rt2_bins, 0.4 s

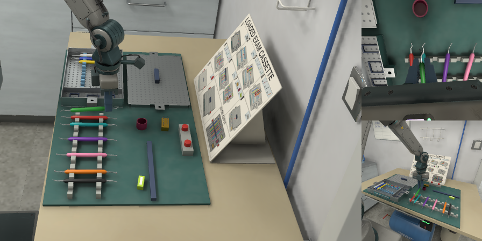R 511 -63 90, 2 -1 -100, 7 -100 1, 10. Base. Camera 492 -1229 949, 16 78 -61, 99 -12 10

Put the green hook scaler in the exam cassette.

0 130 201 128 128 121 123 255 128 128 128
